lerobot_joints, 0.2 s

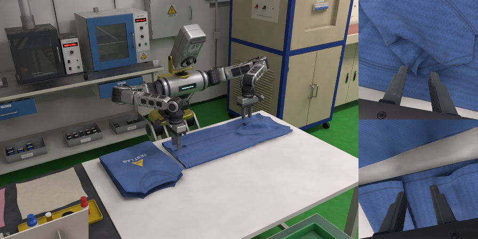R joints 119 51 -114 95 -73 87 -50, 465 -272 62, 0 0 -100, -100 1 0, 36. L joints 117 48 -107 109 -72 88 -120, 410 197 68, 0 0 -100, 3 -100 0, 34. Torso joints 235. Base. Camera 1686 -907 854, -79 43 -43, 49 87 -3
{"right_j1.pos": 118.6, "right_j2.pos": 50.8, "right_j3.pos": -114.2, "right_j4.pos": 94.8, "right_j5.pos": -72.7, "right_j6.pos": 87.2, "right_j7.pos": -49.8, "right_grip.pos": 33, "left_j1.pos": 117.0, "left_j2.pos": 48.0, "left_j3.pos": -106.6, "left_j4.pos": 109.1, "left_j5.pos": -71.9, "left_j6.pos": 88.3, "left_j7.pos": -120.1, "left_grip.pos": 31, "t1.pos": 234.9, "forward.pos": 0.0, "left.pos": 0.0, "turn_left.pos": 0.0}

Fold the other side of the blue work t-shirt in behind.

{"right_j1.pos": 118.6, "right_j2.pos": 50.8, "right_j3.pos": -114.2, "right_j4.pos": 94.8, "right_j5.pos": -72.7, "right_j6.pos": 87.2, "right_j7.pos": -49.8, "right_grip.pos": 33, "left_j1.pos": 115.2, "left_j2.pos": 47.2, "left_j3.pos": -107.1, "left_j4.pos": 108.9, "left_j5.pos": -73.4, "left_j6.pos": 86.6, "left_j7.pos": -119.8, "left_grip.pos": 31, "t1.pos": 234.9, "forward.pos": -0.1, "left.pos": 0.0, "turn_left.pos": 0.0}
